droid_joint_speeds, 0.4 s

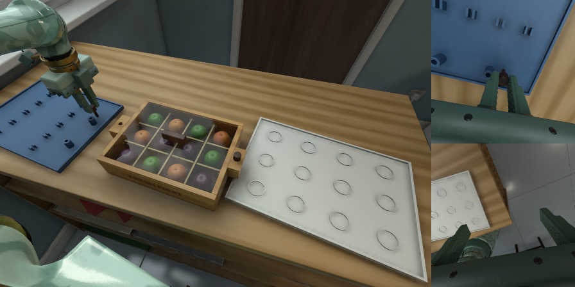R joints 136 52 -99 76 -131 143 149, 542 -384 303, 0 0 -100, 0 -100 0, 110. L joints 69 89 -61 100 121 -102 -41, 424 527 53, 0 0 -100, 99 10 0, 15. Torso joints 216. Base. Head 26 52. Camera 188 33 441, 55 27 -79, 44 -90 0

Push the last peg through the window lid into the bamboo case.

[0.00, 0.00, 0.00, 0.00, 0.00, 0.00, 0.00, 0.00, 0.21, 0.00, 0.27, 0.02, 0.44, -0.68, 0.37, 1.00, 0.000, 0.000, 0.000, 0.000, 0.00, 0.00]
